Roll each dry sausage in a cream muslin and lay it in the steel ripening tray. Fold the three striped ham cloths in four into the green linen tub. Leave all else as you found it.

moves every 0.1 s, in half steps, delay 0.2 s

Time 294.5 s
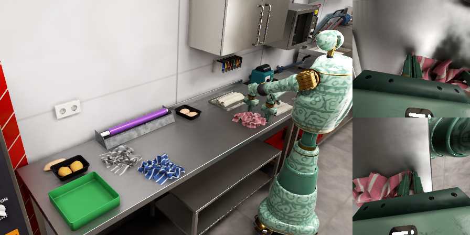C529 R687777746499600501567501426012e747707782 L661777779500600501567500425002e659696711

hold
R502506502500500498497
hold
R502508500500502500504
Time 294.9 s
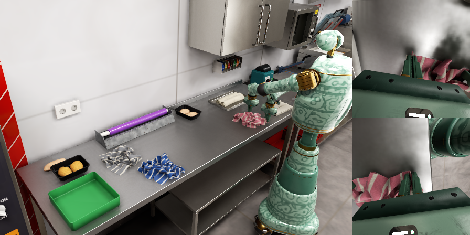C529 R687777746499600500567501426008e747707782 L661777779500600501567501425002e659696711

R500500500500500500500 L500500500
hold
hold
hold
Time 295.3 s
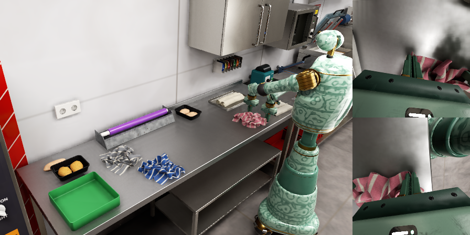C529 R687777746500600500567501426003e747707782 L661777779500600501566500425002e658696711

hold
R500500500
R500494500
R500488500500500500520
R502486500
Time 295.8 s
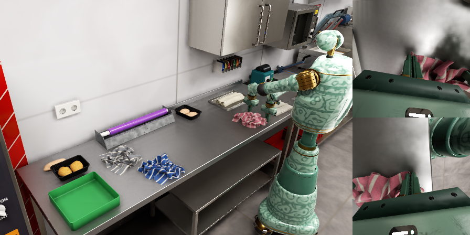C529 R687777747500600500567500426003e747707782 L661777779500600501567500425002e658696711

R502490500500500500535
R502494502
R502498502
R502500500
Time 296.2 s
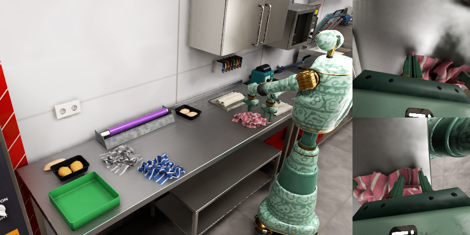C529 R687775747500600500567500426040e747706783 L661777779500600501567500425002e658696711

R500502498
R500502498
R500502500
hold
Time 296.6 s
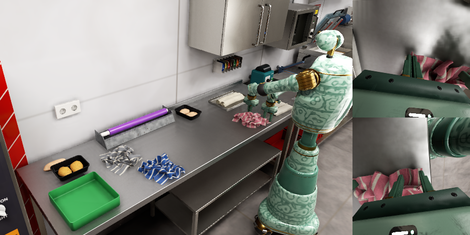C529 R687775747500600500567500426040e747706783 L661777779500600501567500425002e658696711

hold
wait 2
R500502498
R500506500
R500508500
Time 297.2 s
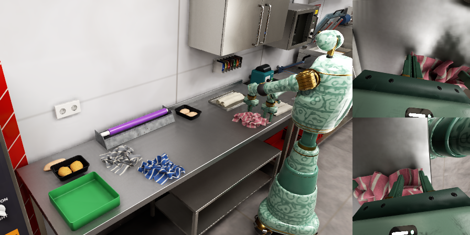C529 R687775747500600500567500426040e747706783 L661777779500600501567500425002e658696711

R500506498
R500506498
R502506500
R502506500
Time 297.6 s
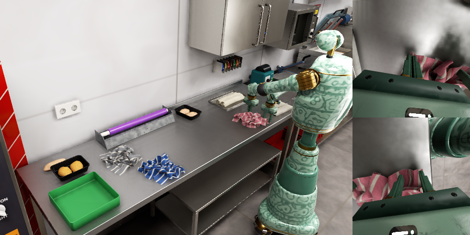C529 R687777747500600500567500426040e747706782 L661777779500600501567500425002e658696711

R502506500
hold
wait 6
R502506500500502500494
hold
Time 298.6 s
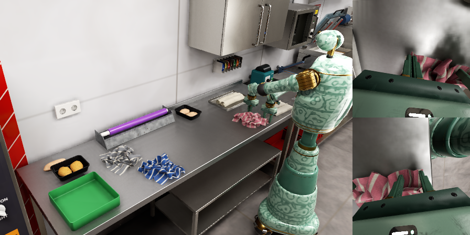C529 R687777747500600500567501426040e748707782 L661777779500600501567500425002e659696711

hold
hold
R502506500500500498497
hold
R502504500
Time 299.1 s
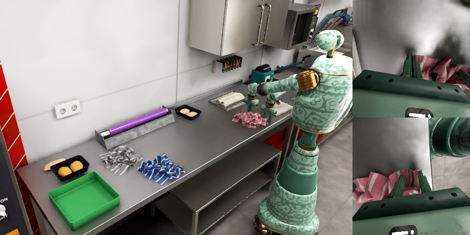C529 R687777747500600500566501425035e748707782 L661777779500600501567500425002e659696711

hold
R502506500498500500495
hold
R502506500500500500500
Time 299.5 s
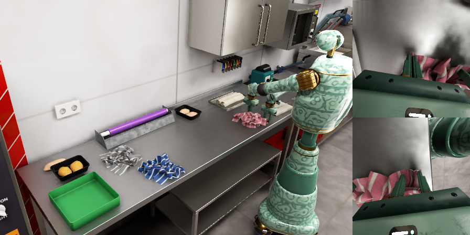C529 R687777747500600501567500425032e747707782 L661777779500600501567500425002e658696711

hold
R502506500500500500497
hold
R502504500
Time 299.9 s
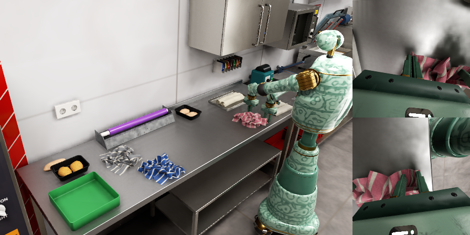C529 R687777747500600500567500425027e748707782 L661777779500600501567500425002e659696711

hold
R502506500500500500495
hold
hold
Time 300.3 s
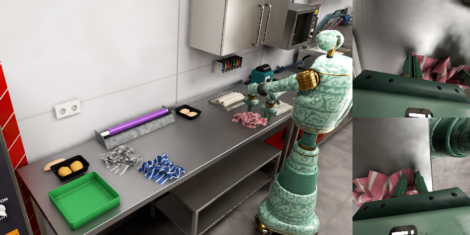C529 R687777747500600500567500426024e748707782 L661777779500600501567500425002e658696711

hold
R502506500500500498496
hold
R502504500
hold
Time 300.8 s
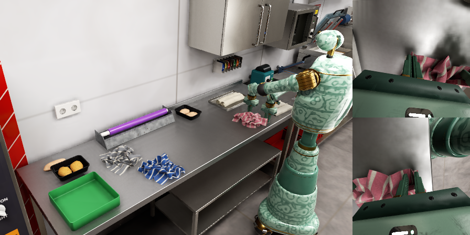C529 R687777747500600500567500426016e748707782 L661777779500600501567500425002e659696711

R502506500
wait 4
R502506500500500500494
hold
hold
hold
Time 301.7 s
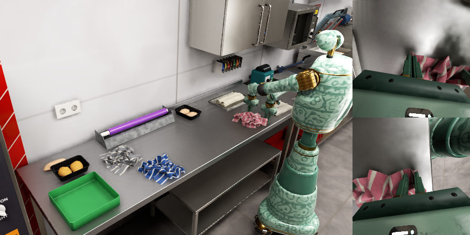C529 R687777747500600500567500426012e747707782 L661777779500600501567500425002e659696711

R502504500498500500497
hold
R502506500500500500504
hold
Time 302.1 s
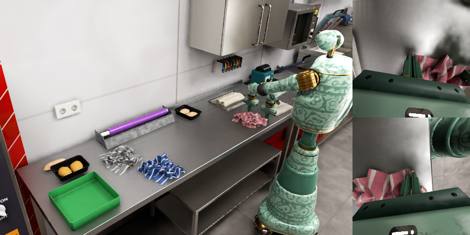C529 R687777747500600500567500426004e748707782 L661777779500600501567500425002e658696711

R502506498500500498495
hold
hold
hold
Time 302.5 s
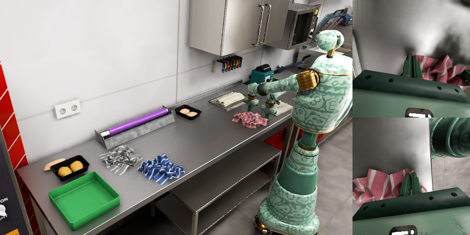C529 R687777747499600500567500426005e748707782 L661777779500600501567500425002e659696711

hold
R502504500
hold
R502506500
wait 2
R504490501 L498486498500498500500
R506476501500498500500 L495470497500496500500
R504464501500496500500 L493460494500494500500
R504458501500494500500 L493456492498494500500
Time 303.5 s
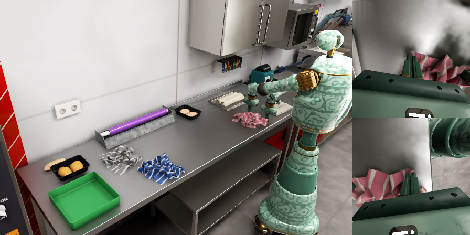C529 R687777747500600500567500426003e748706783 L661777779500600501567500426002e658695711

R505454503500492500500 L492454490498492500500
R507454504502488500500 L490454490500488500500
R505454505502482500500 L486454487502484500500
R505454505504478501500 L485452485502480502500
